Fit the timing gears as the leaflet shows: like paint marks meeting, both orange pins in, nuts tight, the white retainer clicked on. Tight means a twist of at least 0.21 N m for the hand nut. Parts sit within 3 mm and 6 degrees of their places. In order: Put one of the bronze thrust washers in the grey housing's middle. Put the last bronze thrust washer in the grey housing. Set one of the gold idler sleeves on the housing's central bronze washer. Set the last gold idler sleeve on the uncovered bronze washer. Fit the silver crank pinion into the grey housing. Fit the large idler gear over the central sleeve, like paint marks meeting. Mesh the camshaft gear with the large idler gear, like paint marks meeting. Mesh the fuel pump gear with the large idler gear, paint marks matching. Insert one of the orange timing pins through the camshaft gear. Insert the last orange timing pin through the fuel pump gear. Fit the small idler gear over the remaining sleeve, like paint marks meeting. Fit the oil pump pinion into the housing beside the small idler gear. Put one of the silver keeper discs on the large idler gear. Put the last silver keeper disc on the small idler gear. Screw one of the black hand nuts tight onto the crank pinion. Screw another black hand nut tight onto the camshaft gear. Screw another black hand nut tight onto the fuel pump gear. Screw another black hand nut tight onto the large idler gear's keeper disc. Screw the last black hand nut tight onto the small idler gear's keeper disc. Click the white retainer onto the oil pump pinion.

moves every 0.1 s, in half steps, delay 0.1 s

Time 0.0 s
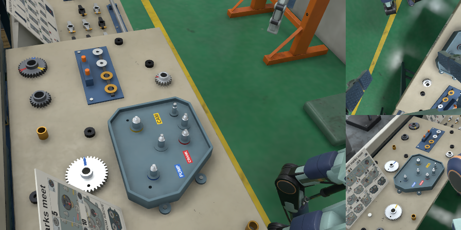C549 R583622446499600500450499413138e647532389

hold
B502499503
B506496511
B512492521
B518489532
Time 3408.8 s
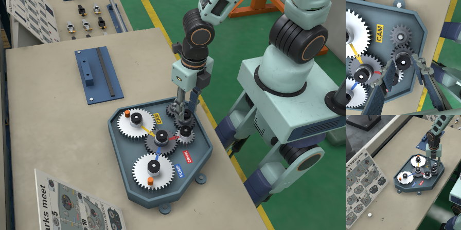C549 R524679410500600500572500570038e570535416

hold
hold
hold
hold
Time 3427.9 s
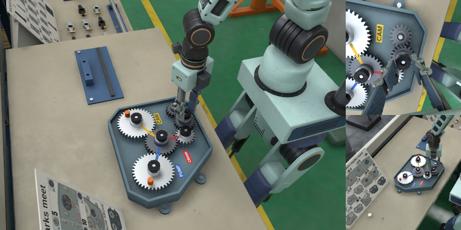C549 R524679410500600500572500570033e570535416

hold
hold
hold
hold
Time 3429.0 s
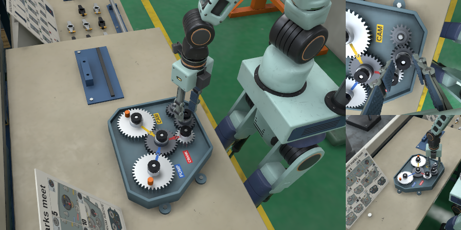C549 R524679410500600500572500570041e570535416

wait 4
R500500500500500500478
hold
hold
hold
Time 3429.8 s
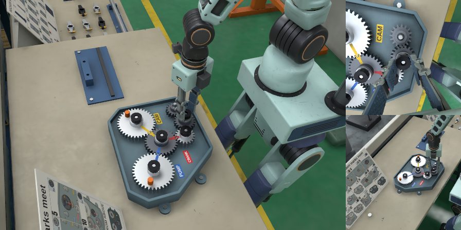C549 R524679410500600500572500570032e570535416

hold
hold
hold
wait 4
R500500500500500500515
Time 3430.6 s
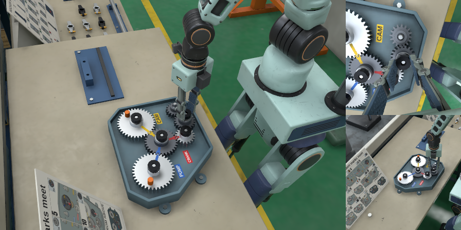C549 R524679410500600500572500570031e570535416

R500500500500500500509
hold
hold
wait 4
R500500500500500500478
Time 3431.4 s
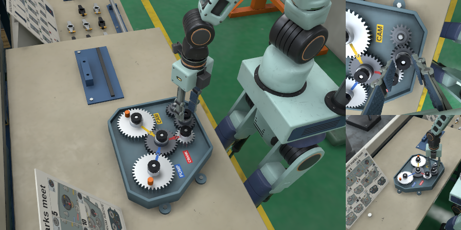C549 R524679410500600500572500570040e570535416

hold
hold
hold
hold
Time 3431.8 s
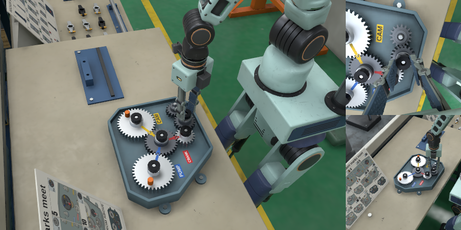C549 R524679410500600500572500570032e570535416

hold
hold
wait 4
R500500500500500500515
R500500500500500500509
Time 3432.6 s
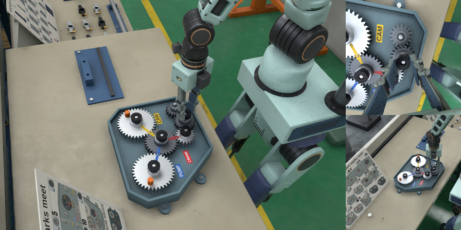C549 R524679410500600500572500570032e570535416

hold
hold
hold
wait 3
R500500500500500500478
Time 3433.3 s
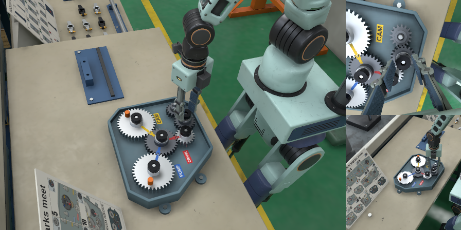C549 R524679410500600500572500570040e570535416

hold
hold
hold
hold
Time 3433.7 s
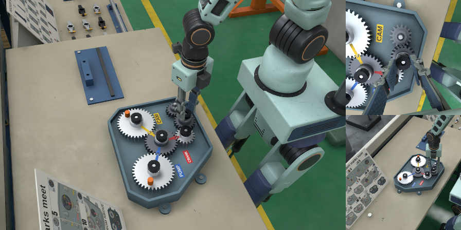C549 R524679410500600500572500570032e570535416

hold
hold
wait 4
R500500500500500500515
R500500500500500500509
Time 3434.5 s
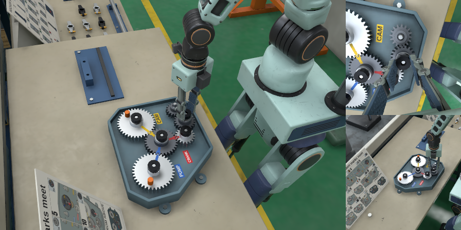C549 R524679410500600500572500570032e570535416

hold
hold
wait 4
R500500500500500500478
hold
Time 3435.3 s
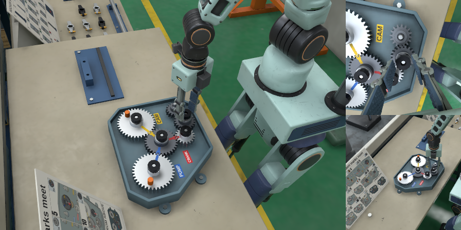C549 R524679410500600500572500570040e570535416

hold
hold
hold
hold
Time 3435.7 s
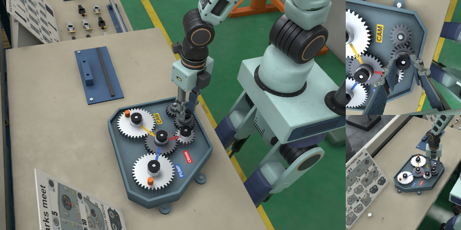C549 R524679410500600500572500570032e570535416

hold
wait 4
R500500500500500500514
R500500500500500500509
hold
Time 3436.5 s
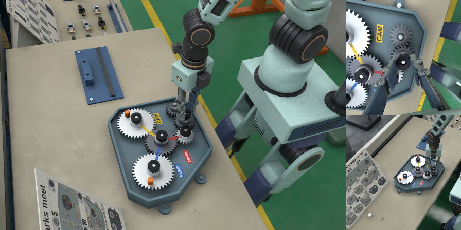C549 R524679410500600500572500570032e570535416

hold
hold
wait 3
R500500500500500500478
hold
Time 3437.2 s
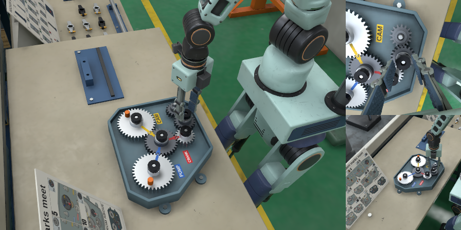C549 R524679410500600500572500570040e570535416

hold
hold
hold
hold
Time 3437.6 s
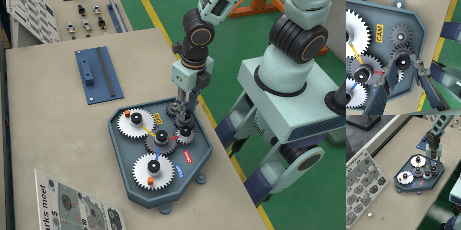C549 R524679410500600500572500570031e570535416

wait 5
R500500500500500500515
R500500500500500500509
hold
hold
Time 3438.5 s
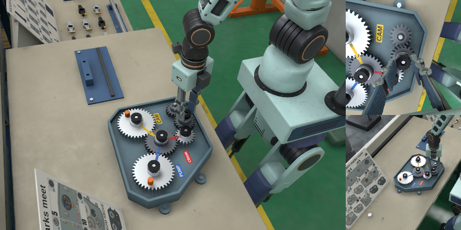C549 R524679410500600500572500570040e570535416

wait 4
R500500500500500500478
hold
hold
hold
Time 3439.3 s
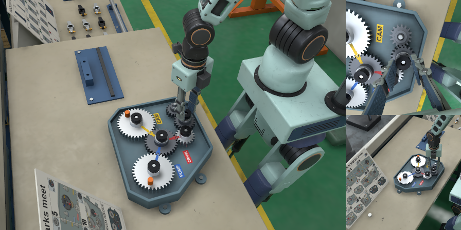C549 R524679410500600500572500570032e570535416

hold
hold
hold
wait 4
R500500500500500500515
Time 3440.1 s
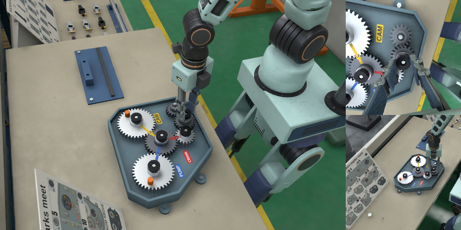C549 R524679410500600500572500570031e570535416

R500500500500500500509
hold
hold
hold
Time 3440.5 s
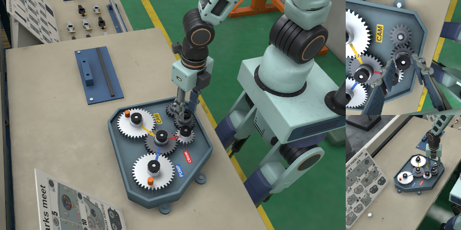C549 R524679410500600500572500570040e570535416

hold
hold
hold
R500500500500500500478
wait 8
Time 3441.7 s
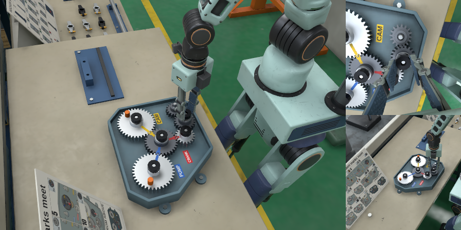C549 R524679410500600500572500570032e570535416

hold
hold
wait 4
R500500500500500500514
R500500500500500500509
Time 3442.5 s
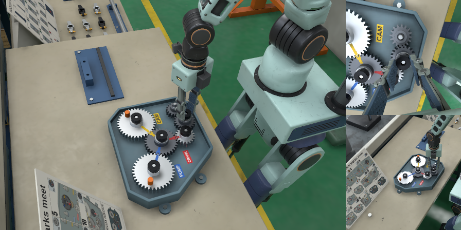C549 R524679410500600500572500570031e570535416

hold
hold
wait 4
R500500500500500500478
hold
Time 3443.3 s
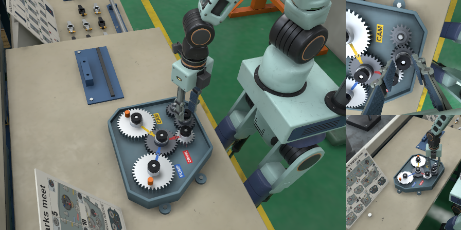C549 R524679410500600500572500570040e570535416

hold
hold
hold
hold
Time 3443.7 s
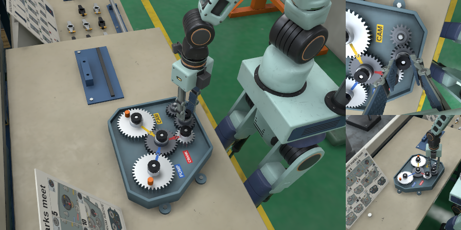C549 R524679410500600500572500570032e570535416

hold
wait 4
R500500500500500500514
R500500500500500500509
hold
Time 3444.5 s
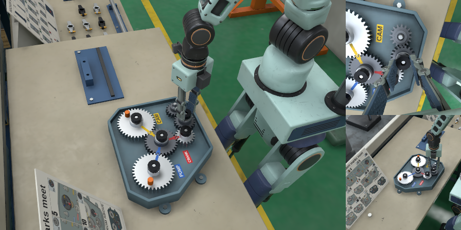C549 R524679410500600500572500570032e570535416

hold
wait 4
R500500500500500500478
hold
hold
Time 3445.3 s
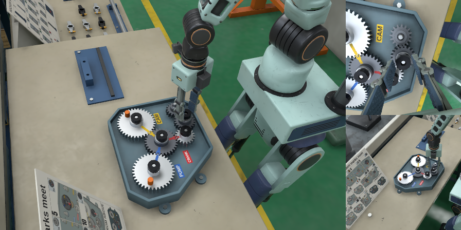C549 R524679410500600500572500570038e570535416

hold
hold
hold
hold
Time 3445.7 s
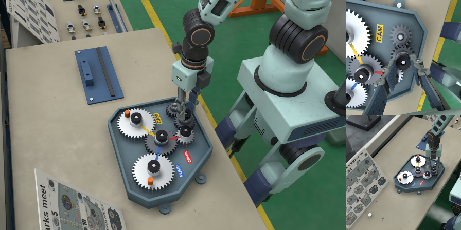C549 R524679410500600500572500570031e570535416

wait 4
R500500500500500500514
R500500500500500500509
hold
hold
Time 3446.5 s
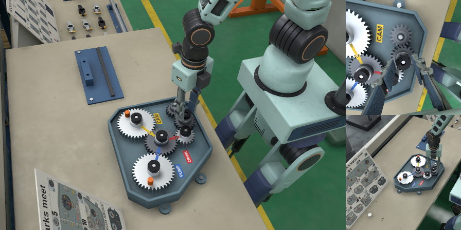C549 R524679410500600500572500570041e570535416

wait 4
R500500500500500500478
hold
hold
hold
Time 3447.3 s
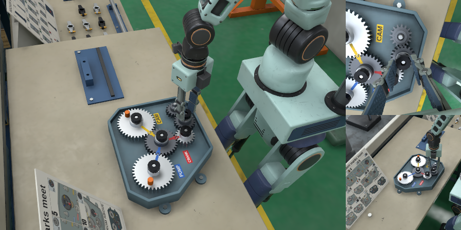C549 R524679410500600500572500570032e570535416

hold
hold
hold
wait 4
R500500500500500500514
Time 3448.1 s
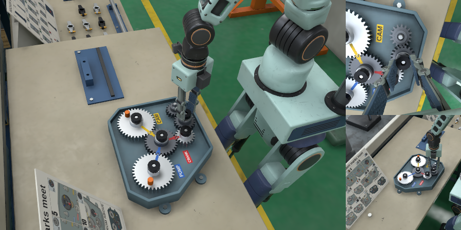C549 R524679410500600500572500570031e570535416

R500500500500500500509
hold
hold
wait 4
R500500500500500500478
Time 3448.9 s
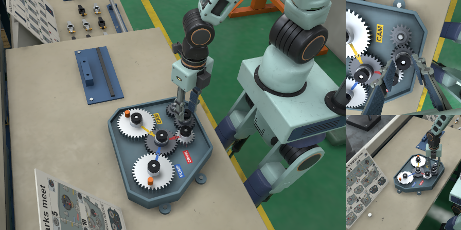C549 R524679410500600500572500570040e570535416

hold
hold
hold
hold
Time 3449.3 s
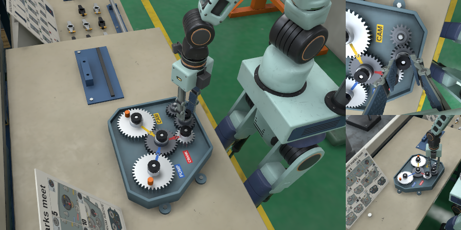C549 R524679410500600500572500570032e570535416

hold
hold
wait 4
R500500500500500500514
R500500500500500500509
